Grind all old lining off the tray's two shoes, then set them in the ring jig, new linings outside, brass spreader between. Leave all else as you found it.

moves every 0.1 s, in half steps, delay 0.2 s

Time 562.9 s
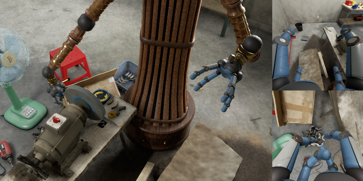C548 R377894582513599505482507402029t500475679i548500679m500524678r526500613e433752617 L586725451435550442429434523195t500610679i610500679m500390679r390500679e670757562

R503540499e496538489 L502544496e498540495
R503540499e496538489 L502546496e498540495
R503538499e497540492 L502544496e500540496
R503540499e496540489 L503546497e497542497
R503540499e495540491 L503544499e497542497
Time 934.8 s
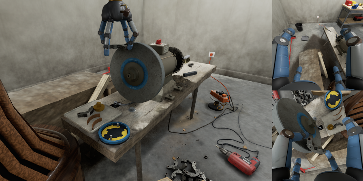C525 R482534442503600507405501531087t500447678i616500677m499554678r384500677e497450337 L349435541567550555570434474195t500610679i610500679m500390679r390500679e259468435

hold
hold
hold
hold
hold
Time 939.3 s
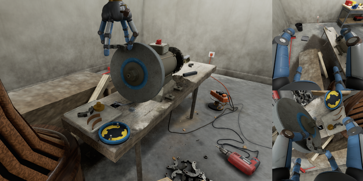C525 R482534442503600507405501531087t500447678i616500677m499554678r384500677e497450337 L349435541567550555570434474195t500610679i610500679m500390679r390500679e259468435

hold
hold
Rm501458483
hold
hold
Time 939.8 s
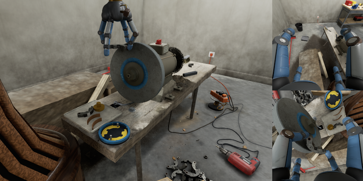C525 R482534442503600507405501531087t500447678i616500677m500554678r384500677e497450337 L349435541567550555570434474195t500610679i610500679m500390679r390500679e259468435

hold
hold
hold
hold
hold
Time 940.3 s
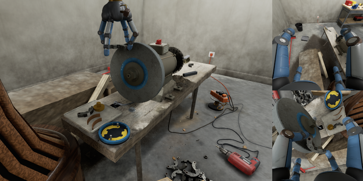C525 R482534442503600507405501531087t500447678i616500677m500554678r384500677e497450337 L349435541567550555570434474195t500610679i610500679m500390679r390500679e259468435

hold
hold
hold
hold
hold
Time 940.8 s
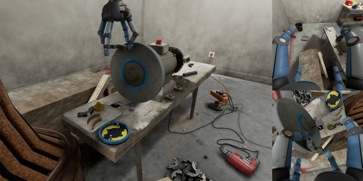C525 R482534442503600507405501531087t500447678i616500677m500554678r384500677e497450337 L349435541567550555570434474195t500610679i610500679m500390679r390500679e259468435

hold
hold
hold
hold
hold
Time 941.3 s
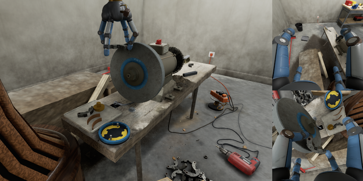C525 R482534442503600507405501531087t500447678i616500677m500554678r384500677e497450337 L349435541567550555570434474195t500610679i610500679m500390679r390500679e259468435

hold
Rm499458483
hold
hold
hold
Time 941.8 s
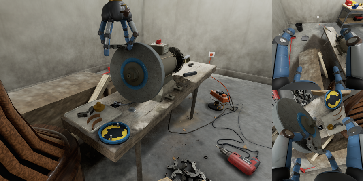C525 R482534442503600507405501531087t500447678i616500677m500554678r384500677e497450337 L349435541567550555570434474195t500610679i610500679m500390679r390500679e259468435

hold
hold
hold
hold
hold
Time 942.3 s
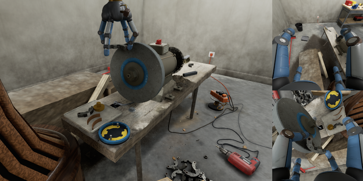C525 R482534442503600507405501531087t500447678i616500677m499554678r384500677e497450337 L349435541567550555570434474195t500610679i610500679m500390679r390500679e259468435

hold
hold
hold
hold
hold
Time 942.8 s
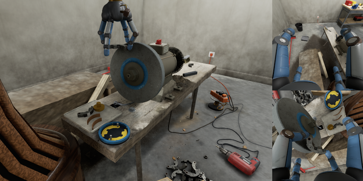C525 R482534442503600507405501531087t500447678i616500677m499554678r384500677e497450337 L349435541567550555570434474195t500610679i610500679m500390679r390500679e259468435

hold
hold
hold
hold
hold
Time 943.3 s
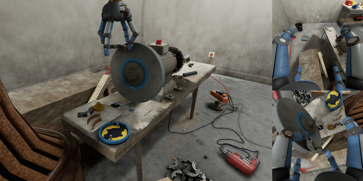C525 R482534442503600507405501531087t500447678i616500677m499554678r384500677e497450337 L349435541567550555570434474195t500610679i610500679m500390679r390500679e259468435

hold
hold
hold
hold
hold
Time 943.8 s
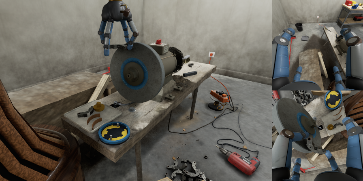C525 R482534442503600507405501531087t500447678i616500677m499554678r384500677e497450337 L349435541567550555570434474195t500610679i610500679m500390679r390500679e259468435

hold
hold
hold
hold
hold
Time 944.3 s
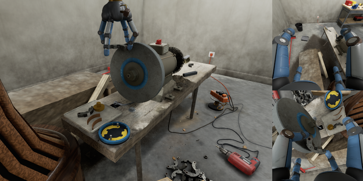C525 R482534442503600507405501531087t500447678i616500677m499554678r384500677e497450337 L349435541567550555570434474195t500610679i610500679m500390679r390500679e259468435

hold
hold
hold
hold
hold
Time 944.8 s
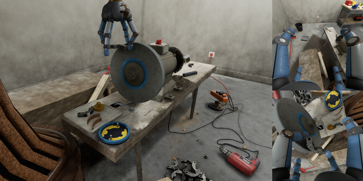C525 R482534442503600507405501531087t500447678i616500677m499554678r384500677e497450337 L349435541567550555570434474195t500610679i610500679m500390679r390500679e259468435

hold
hold
hold
hold
hold
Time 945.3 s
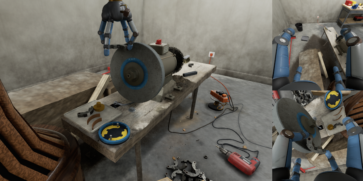C525 R482534442503600507405501531087t500447678i616500677m499554678r384500677e497450337 L349435541567550555570434474195t500610679i610500679m500390679r390500679e259468435

hold
hold
R494472493497500501500
R494442489494502504500
R512428498486510508500e522488511
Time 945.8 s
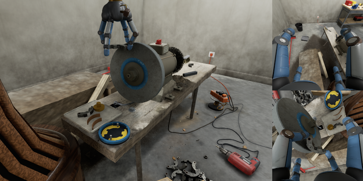C525 R482531441503600507405501531087t500447678i616500677m499554678r384500677e497450336 L349435541567550555570434474195t500610679i610500679m500390679r390500679e259468435

R537432515479518511500e527500541
R571456539476528512500e526512566
R597486555477532510500e525514583
R596502568482522508500e532506588
R585508574490510505500e537494586
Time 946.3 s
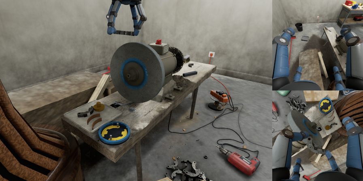C525 R496518446493599490413499549087t500447678i616500677m499554678r384500677e503451351 L349435541567550555570434474195t500610679i610500679m500390679r390500679e259468435

R577510577492504503500
R577510577493500502500
R579510578493500502500
R576512575496500500500
R561520563497500501500m502458484
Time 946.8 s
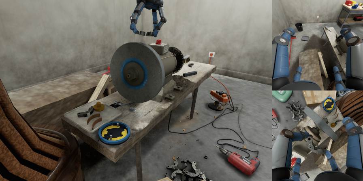C525 R518520465486597480415499553087t500447678i616500677m499554678r384500677e514447378 L349435541567550555570434474195t500610679i610500679m500390679r390500679e259468435

R543528545498500499500
R522532526
R505532515
R492522516
R484508524m499458483
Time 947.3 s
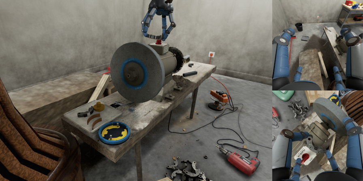C525 R527527476485596478415499553087t500447678i616500677m501554679r384500677e517444392 L349435541567550555570434474195t500610679i610500679m500390679r390500679e259468435

R480502524
R474502522
R470502516
R466500510
R464498505
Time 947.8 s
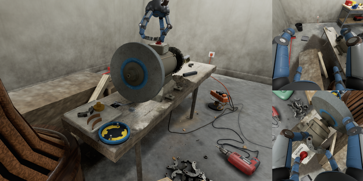C525 R523528480486597478417501555087t500447678i616500677m499554679r386490677e516445395 L349435541567550555570434474195t500610679i610500679m500390679r390500679e259468435

R467492502
R484470502
R499452504
R504464501
hold
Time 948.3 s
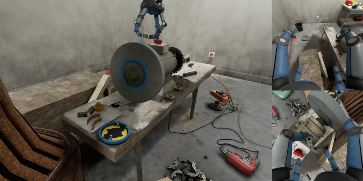C525 R518521481486597479416500554087t500447678i616500677m499554679r384500676e516444394 L348435541567550555570434474195t500610679i610500679m500390679r390500679e259468435

R499502502
hold
hold
hold
hold
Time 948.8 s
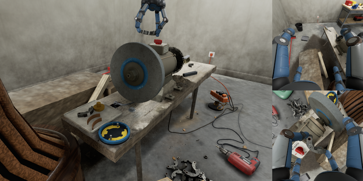C525 R519520481486597479415499553087t500447678i616500677m499554679r384500677e517443394 L349435541567550555570434474195t500610679i610500679m500390679r390500679e259468435

hold
R472496461503500497500e502504441
R445494416506500496500e510494388
R432492394509500495500e499498364
R431492391508500497500e481508363
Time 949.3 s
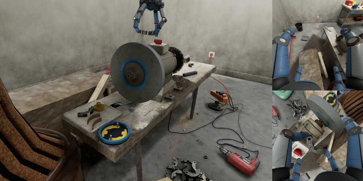C525 R512519469489598482415500553087t500447678i616500677m499554679r384500677e518443383 L349435541567550555570434474195t500610679i610500679m500390679r390500679e259468435

R424494393510496497500e465510364
R418496397510492495500e461502364
R409500408516480493500e464490374
R399510428519466490500e470478390
R415534454521466491500e454496409
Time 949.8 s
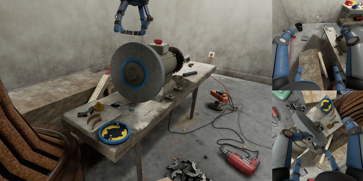C525 R493518444495600493411499546087t500447678i616500677m499554679r384500677e509444348 L349435541567550555570434474195t500610679i610500679m500390679r390500679e259468435

R453564482518480492500e436520428
R486576503513492494500e449522454
R503566514510498495500e475510482
R507544516e491504490
hold
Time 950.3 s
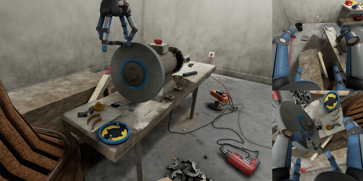C525 R482534440504600509405501530087t500447678i616500677m500554679r384500677e498448335 L349435541567550555570434474195t500610679i610500679m500390679r390500679e259468435

hold
hold
R499500502
hold
hold
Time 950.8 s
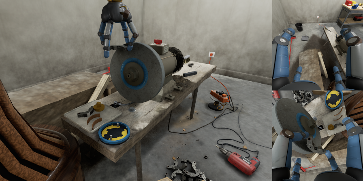C525 R482535441504600509405501531087t500447678i616500677m500554679r384500677e498448335 L348435541567550555570434474195t500610679i610500679m500390679r390500679e259468435

hold
hold
hold
hold
hold
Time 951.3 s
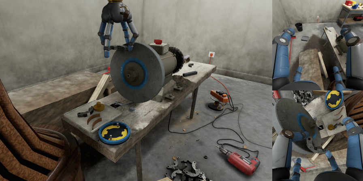C525 R483535441504600509405501531087t500447678i616500677m500554679r384500677e498448335 L349435541567550555570434474195t500610679i610500679m500390679r390500679e259468435

hold
hold
hold
R503502510
R507502516
